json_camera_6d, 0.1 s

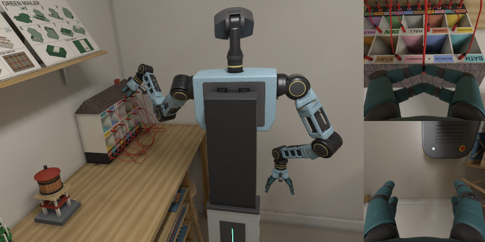R 523 367 1563, 9 93 36, -96 -2 28, 112, tips 19 -66 131, 19 66 131, -19 66 131, -19 -66 131. L -345 -153 1772, -63 62 47, -30 37 -88, 2, tips 19 8 109, 19 -10 109, -19 -5 107, -19 4 107. Base. Camera 1681, -8 -93 -36
{"right": {"position": [0.523, 0.367, 1.563], "rotation": [-0.269, 0.370, -0.889, -0.959, -0.021, 0.281], "gripper": 0.112, "thumb": [0.019, -0.066, 0.131], "index": [0.019, 0.066, 0.131], "middle": [-0.019, 0.066, 0.131], "ring": [-0.019, -0.066, 0.131]}, "left": {"position": [-0.345, -0.153, 1.772], "rotation": [0.719, 0.693, 0.041, -0.302, 0.366, -0.880], "gripper": 0.002, "thumb": [0.019, 0.008, 0.109], "index": [0.019, -0.010, 0.109], "middle": [-0.019, -0.005, 0.107], "ring": [-0.019, 0.004, 0.107]}, "base": [0.000, 0.000, 0.000]}

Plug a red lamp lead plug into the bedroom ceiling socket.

{"right": {"position": [0.524, 0.367, 1.563], "rotation": [-0.269, 0.370, -0.889, -0.959, -0.021, 0.281], "gripper": 0.112, "thumb": [0.019, -0.066, 0.131], "index": [0.019, 0.066, 0.131], "middle": [-0.019, 0.066, 0.131], "ring": [-0.019, -0.066, 0.131]}, "left": {"position": [-0.349, -0.154, 1.772], "rotation": [0.724, 0.686, 0.067, -0.268, 0.370, -0.890], "gripper": 0.000, "thumb": [0.019, -0.001, 0.102], "index": [0.019, 0.005, 0.097], "middle": [-0.019, 0.006, 0.098], "ring": [-0.019, -0.007, 0.098]}, "base": [0.000, 0.000, 0.001]}
